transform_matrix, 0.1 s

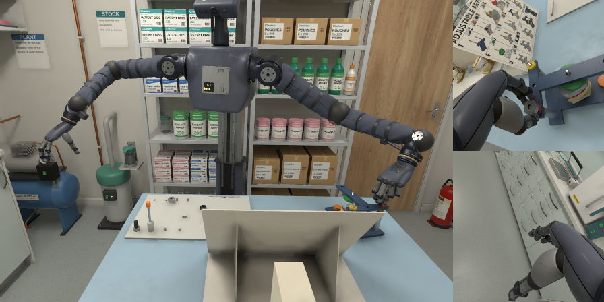R 475 -540 186, 0 0 -100, 91 -42 0, 96, tips 15 -12 123, 21 106 124, 4 106 125, -13 107 122, -28 104 102. L 305 677 140, 0 1 -100, -75 66 0, 20, tips 14 -29 124, 24 -64 125, 6 -64 125, -10 -43 56, -22 -41 51. Base. Camera 1217 436 615, -88 -30 -37, -33 94 1
right matrix: 0.424 0.906 0.002 0.475 0.906 -0.424 -0.003 -0.540 -0.002 0.003 -1.000 0.186; gripper: 0.096; thumb: 0.015 -0.012 0.123; index: 0.021 0.106 0.124; middle: 0.004 0.106 0.125; ring: -0.013 0.107 0.122; little: -0.028 0.104 0.102
left matrix: -0.660 -0.751 0.002 0.305 -0.751 0.660 0.005 0.677 -0.005 0.002 -1.000 0.140; gripper: 0.020; thumb: 0.014 -0.029 0.124; index: 0.024 -0.064 0.125; middle: 0.006 -0.064 0.125; ring: -0.010 -0.043 0.056; little: -0.022 -0.041 0.051
base: 0.000 0.000 0.000

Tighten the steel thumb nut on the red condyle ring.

right matrix: 0.424 0.906 0.002 0.475 0.906 -0.424 -0.002 -0.541 -0.001 0.002 -1.000 0.185
left matrix: -0.542 -0.840 0.001 0.305 -0.840 0.542 0.006 0.676 -0.005 0.002 -1.000 0.142; gripper: 0.023; thumb: 0.014 -0.028 0.124; index: 0.024 -0.067 0.125; middle: 0.006 -0.067 0.125; ring: -0.011 -0.043 0.056; little: -0.021 -0.041 0.052
base: 0.000 0.000 -0.001
